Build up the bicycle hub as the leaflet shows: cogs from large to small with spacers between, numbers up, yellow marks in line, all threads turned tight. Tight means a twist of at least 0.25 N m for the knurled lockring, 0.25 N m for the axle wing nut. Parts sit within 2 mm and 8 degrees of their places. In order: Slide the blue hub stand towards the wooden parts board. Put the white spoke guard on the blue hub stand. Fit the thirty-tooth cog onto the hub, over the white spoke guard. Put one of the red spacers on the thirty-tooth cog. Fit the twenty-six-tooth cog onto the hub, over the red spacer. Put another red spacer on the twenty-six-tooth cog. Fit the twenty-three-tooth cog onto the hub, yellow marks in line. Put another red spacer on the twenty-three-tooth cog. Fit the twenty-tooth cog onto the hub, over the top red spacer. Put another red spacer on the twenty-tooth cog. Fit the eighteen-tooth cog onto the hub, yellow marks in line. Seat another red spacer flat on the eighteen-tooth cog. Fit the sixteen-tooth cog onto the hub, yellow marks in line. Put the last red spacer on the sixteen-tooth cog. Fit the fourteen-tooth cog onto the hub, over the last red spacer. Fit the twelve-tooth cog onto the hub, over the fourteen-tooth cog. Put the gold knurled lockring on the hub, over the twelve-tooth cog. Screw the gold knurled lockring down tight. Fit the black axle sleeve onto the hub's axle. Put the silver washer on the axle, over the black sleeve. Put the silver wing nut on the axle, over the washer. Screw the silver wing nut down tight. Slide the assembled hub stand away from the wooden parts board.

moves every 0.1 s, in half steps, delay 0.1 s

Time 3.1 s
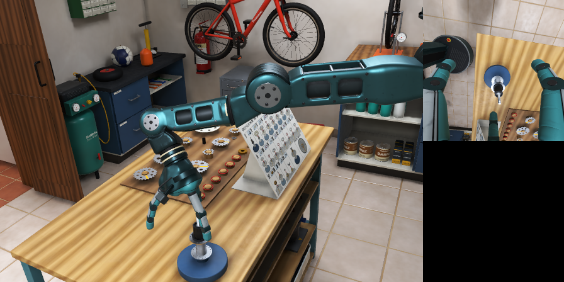C527 R474649441500600500436500577148t500416653i573542653m427542653e525572446

hold
R491496502503502503500t500506500i495497500m505497500
R478490509507504507500t500512500i490494500m510494500
R461482514511508515500t500511500i490494500m510494500
R445474520516514521500t500509500i491495500m509495500
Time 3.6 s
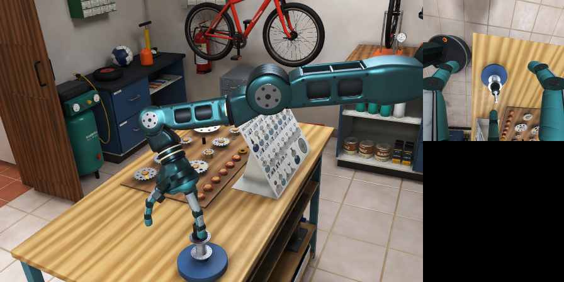C527 R471648442496600503438495578134t500425653i565538653m435538653e525572446

R442470520517516522500t500506500i491495500m509495500e500530494
R455472516513512518500t500505500i491495500m509495500e509556492
R467476514512510516500t500505500i491495500m509495500e506544495
R465472513510512517500t500507500i491495500m509495500
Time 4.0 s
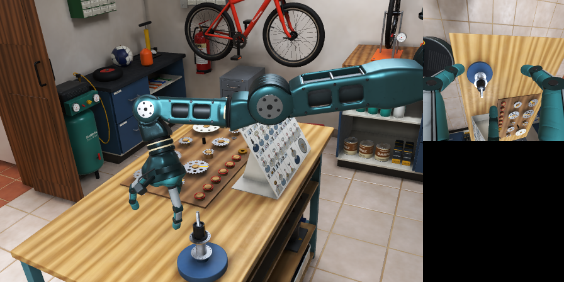C527 R460642447483597515448478582112t500433653i555532653m445532653e526577444

R462464515512516522500t500508500i491495500m509495500
R462460515513520523500t500508500i490494500m510494500
R465456515512524525500t500508500i490494500m510494500
R471452516510524526500t500508500i490494500m510494500
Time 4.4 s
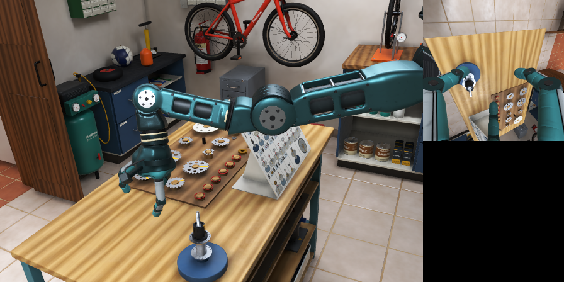C527 R452634450471592527463464586089t500442653i544525653m456525653e527583443

R478452515510524526500t500508500i496497500m504497500
R484454512509524524500t500508500i496497500m504497500
R492456510506526524500t500511500
R498456507503526524500t500504499i492496498m508496498
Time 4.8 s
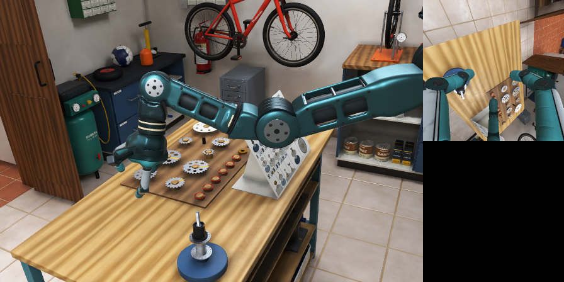C527 R447623454461583539488453588072t500452653i537521653m463521653e529590441

R504458507503526524500i499499500m501499500
R510460508500528524500t500502500
R514466506497528524500t500504500
R520468504496528522500
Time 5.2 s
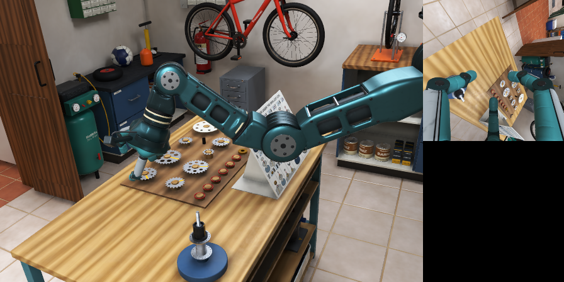C527 R448614455455576548514453587065t500457652i534520653m466520653e532597439

R524472503495528521500
R528476501493528522500
R531480499492528521500
R534484499491528519500
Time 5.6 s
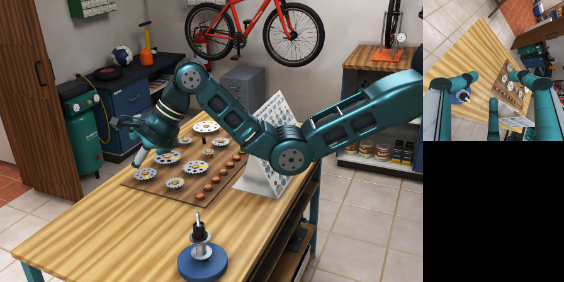C527 R454608456454570554539462584064t500460652i535520653m465520653e535605438

R537490499488528519500
R540496496486526518500
R541498495485526516500
R543502494484528518500
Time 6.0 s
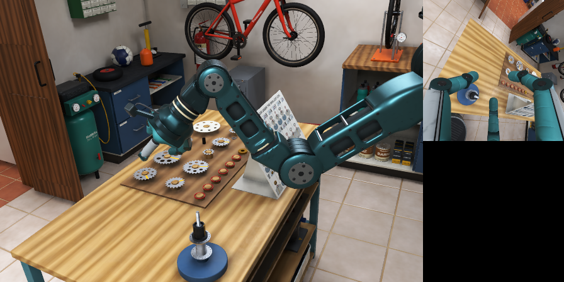C527 R462606455455569556560477577064t500460652i535520653m465520653e540612436

R544508495482528516500
R544514495482526513500
R544518492480526513500
R544524489478526512500
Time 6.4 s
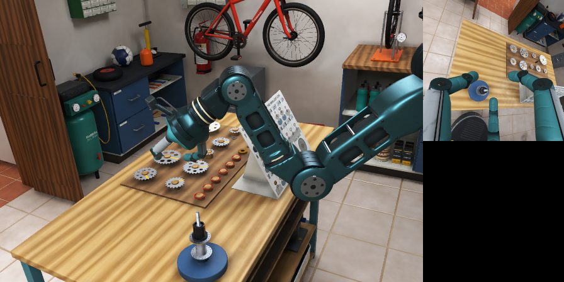C527 R472608454458572555576495565064t500460652i535520653m465520653e546619434

R544528489478526509500
R544532489478526509500
R543536488477526507500
R542542486476526506500
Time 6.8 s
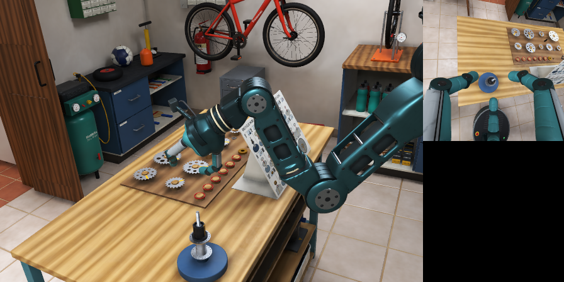C527 R481615451462578550587511548064t500460652i535520653m465520653e553626432

R542546486476528503500
R540550488477528502500
R539554486477526502500
R538554485479524500500
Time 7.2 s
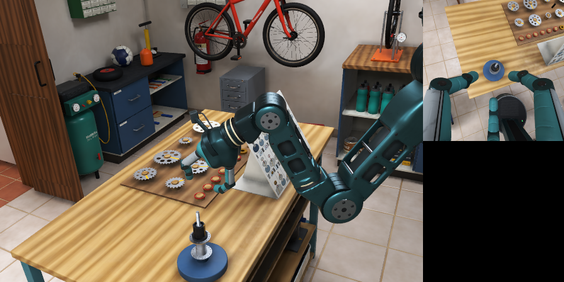C527 R490625448469585542594521527064t500460652i535520653m465520653e561633431

R530546489485520498500
R519530494490514498500
R509514498
R501504499499502499500
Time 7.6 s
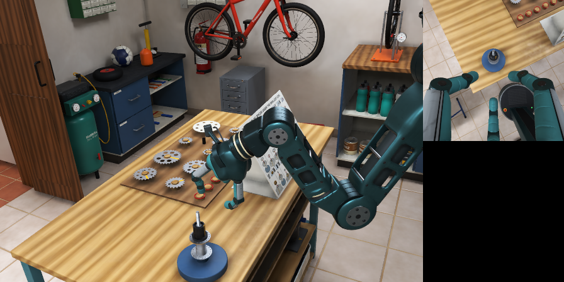C527 R496634446475590536597522512064t500460652i535520653m465520653e569637430

hold
R500500500
Rm510495500
Rm506496502
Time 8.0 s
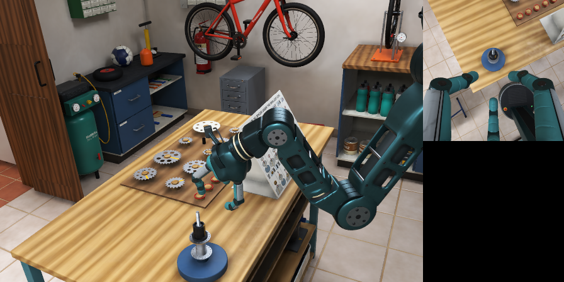C527 R496634446475590536597522512064t500460652i535520653m465520653e569637430

Rm514492495
Rm514492495
Rm514492494
Rm511493496
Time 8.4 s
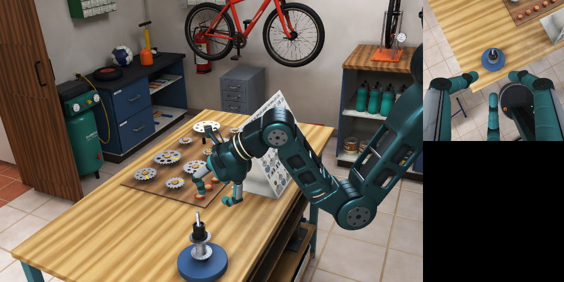C527 R496634446475590536597522512052t500460652i535520653m481511649e569637430

Rm511494496
Rm510494496
Rm510494495
Rm510494495
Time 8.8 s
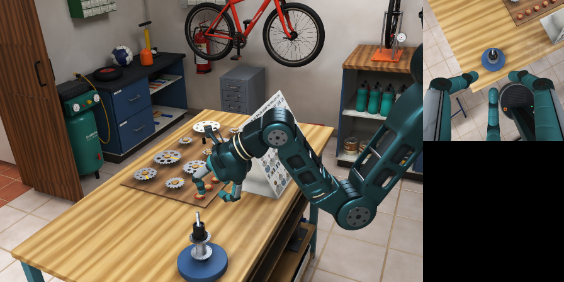C527 R496634446475590536597522512042t500460652i535520653m493504645e569637430

Rm509495495
Rm509495495
Rm507496496
hold
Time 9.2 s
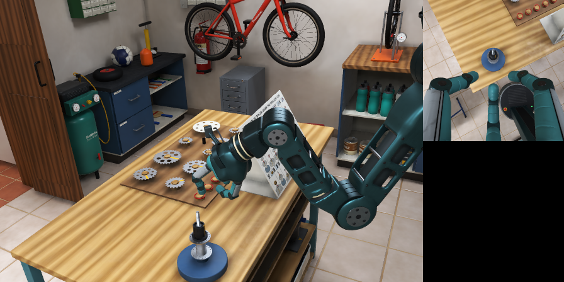C527 R496634446475590536597522512040t500460652i535520653m504498639e569637430

R500506500e499506501
R500516500e499516501
R500524500e499526501
R500532500e499532501
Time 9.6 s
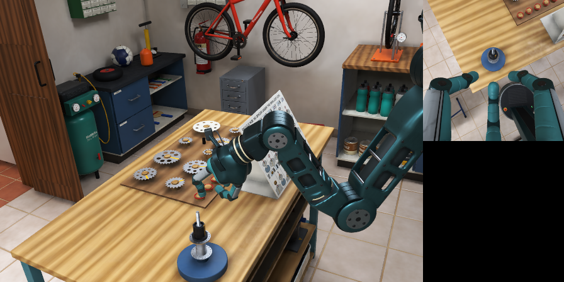C527 R496636446475590536597522512042t500460652i535520653m507496637e569639430

R500540500e501538501
R500548500e506544500
R500550500e507546502
R500546500e503544500
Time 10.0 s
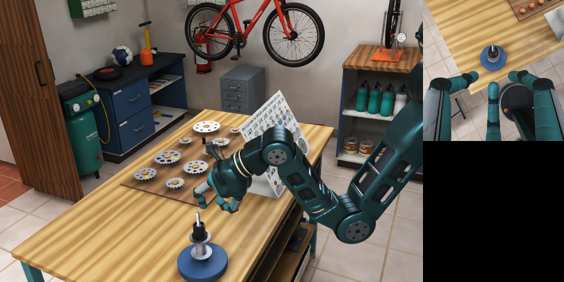C527 R496646446475590536597522512043t500460652i535520653m507496637e570647430

R500544500e501542501
R500542500e501542501
R500540500e499540501
R501540501e499540501
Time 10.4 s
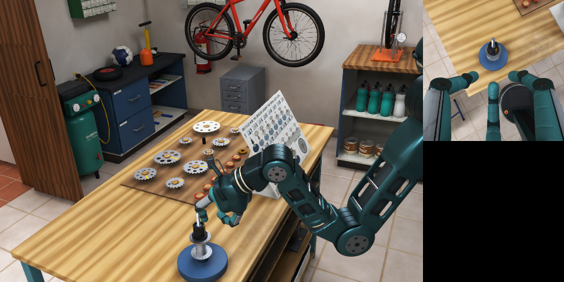C527 R496655446475590536597522512043t500460652i535520653m507496637e570657430

R501542501e501542501
R500540500e500542500
R500540500e500542500
R500540500e499540501
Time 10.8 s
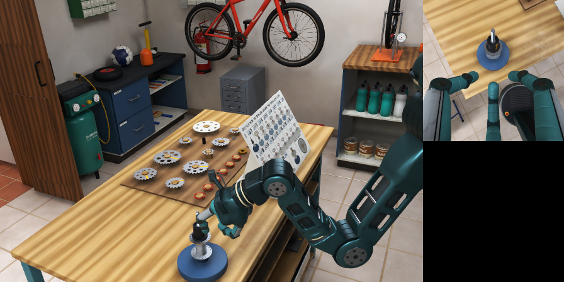C527 R496664446475590536597522512043t500460652i535520653m507496637e570666430

R500540500e499540501
R500540500e500542500
R500538500e499540501
R500540500e500540500
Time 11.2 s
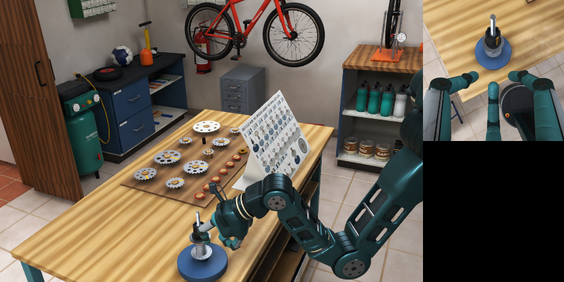C527 R496673446475590536597522512043t500460652i535520653m507496637e570675430

R500538500e499540501
R500544500e501542501
R500542500e501542501
R500540500e500540500
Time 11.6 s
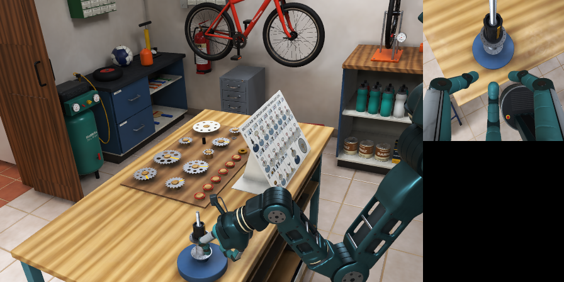C527 R496682446475590536597522512043t500460652i535520653m507496637e570683430

R500538500e500540500
R500540500e500540500
R500540500e500540500
R500538500e499540501
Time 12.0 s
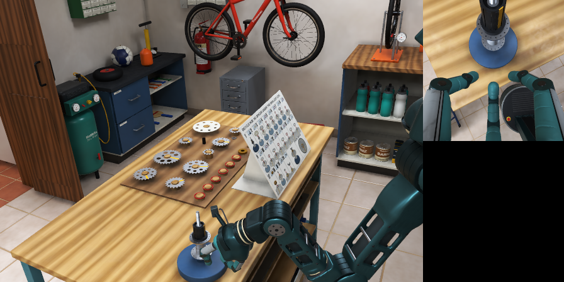C527 R496691446475590536597522512043t500460652i535520653m507496637e570692430

R500536500e497540500
R500530500e493538501
R500522500e492530500
R500514500e496518501
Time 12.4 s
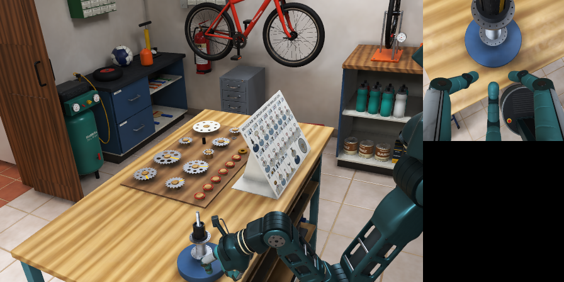C527 R496697446475590536597522512043t500460652i535520653m507496637e569701430

hold
hold
R498512504
R497526508
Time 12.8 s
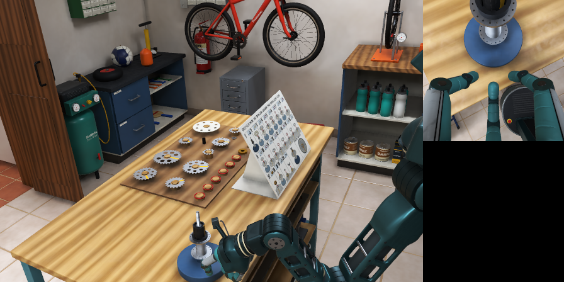C527 R496699446475590536597522512043t500460652i535520653m507496637e569703430

R495538510
R494542511
R494538508
R495532507
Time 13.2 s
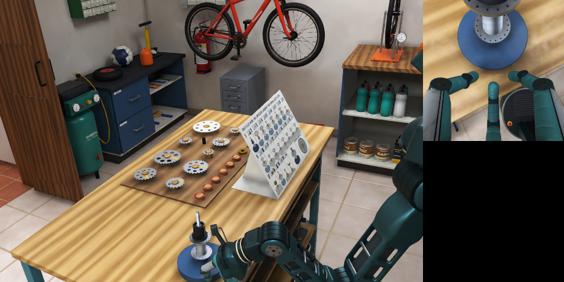C527 R495707448476590536597522512043t500460652i535520653m507496637e573705431

R497522506
R498512504
R499506501
hold
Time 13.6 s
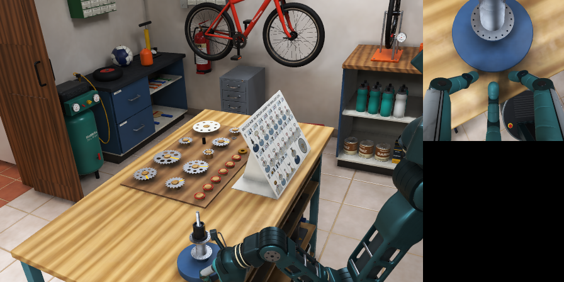C527 R494711449475590536597522512043t500460652i535520653m507496637e576706432

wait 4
R500502503
R497506506
R494504508
R494502508
